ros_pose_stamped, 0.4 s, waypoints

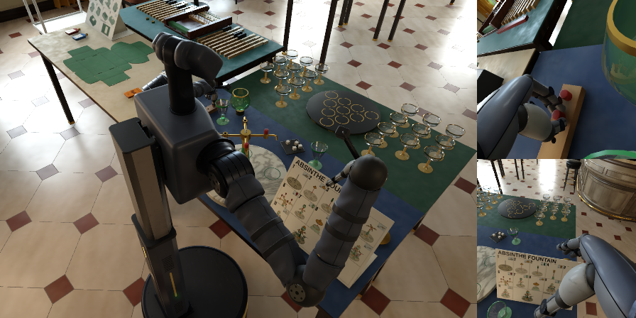R 330 -391 521, -1 50 -87, 100 0 0, 96, tips 15 -12 123, 21 106 124, 4 106 125, -13 107 122, -28 104 102. L 521 670 38, 0 0 -100, -56 -83 0, 9, tips 15 -34 124, 24 -56 125, 6 -61 125, -10 -40 64, -21 -39 58. Base. Camera -268 -760 1193, 40 59 -70, 84 -55 2
right_pose: {position: {x: 0.3297, y: -0.3913, z: 0.5210}, orientation: {x: -0.682, y: -0.684, z: -0.181, w: 0.185}}
right_gripper: {position: 0.0960}
right_thumb: {thumb_x: 0.0150, thumb_y: -0.0121, thumb_z: 0.1230}
right_index: {index_x: 0.0211, index_y: 0.1057, index_z: 0.1242}
right_middle: {middle_x: 0.0040, middle_y: 0.1064, middle_z: 0.1253}
right_ring: {ring_x: -0.0125, ring_y: 0.1067, ring_z: 0.1216}
right_little: {little_x: -0.0281, little_y: 0.1044, little_z: 0.1022}
left_pose: {position: {x: 0.5207, y: 0.6701, z: 0.0383}, orientation: {x: -0.956, y: 0.294, z: -0.001, w: 0.000}}
left_gripper: {position: 0.0094}
left_thumb: {thumb_x: 0.0153, thumb_y: -0.0344, thumb_z: 0.1238}
left_index: {index_x: 0.0236, index_y: -0.0564, index_z: 0.1250}
left_middle: {middle_x: 0.0060, middle_y: -0.0612, middle_z: 0.1248}
left_ring: {ring_x: -0.0096, ring_y: -0.0401, ring_z: 0.0641}
left_little: {little_x: -0.0213, little_y: -0.0392, little_z: 0.0580}
base: {forward: 0.0000, left: 0.0000, turn_left: 0.000}

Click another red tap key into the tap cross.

right_pose: {position: {x: 0.3298, y: -0.3916, z: 0.5212}, orientation: {x: -0.682, y: -0.684, z: -0.181, w: 0.185}}
right_thumb: {thumb_x: 0.0149, thumb_y: -0.0120, thumb_z: 0.1231}
right_index: {index_x: 0.0211, index_y: 0.1056, index_z: 0.1243}
right_middle: {middle_x: 0.0039, middle_y: 0.1063, middle_z: 0.1253}
right_ring: {ring_x: -0.0126, ring_y: 0.1067, ring_z: 0.1216}
right_little: {little_x: -0.0282, little_y: 0.1043, little_z: 0.1022}
left_pose: {position: {x: 0.5207, y: 0.6698, z: 0.0476}, orientation: {x: -0.956, y: 0.294, z: -0.001, w: 0.001}}
left_gripper: {position: 0.0000}
left_thumb: {thumb_x: 0.0168, thumb_y: -0.0475, thumb_z: 0.1197}
left_index: {index_x: 0.0226, index_y: -0.0504, index_z: 0.1230}
left_middle: {middle_x: 0.0060, middle_y: -0.0536, middle_z: 0.1222}
left_ring: {ring_x: -0.0096, ring_y: -0.0401, ring_z: 0.0602}
left_little: {little_x: -0.0207, little_y: -0.0392, little_z: 0.0544}
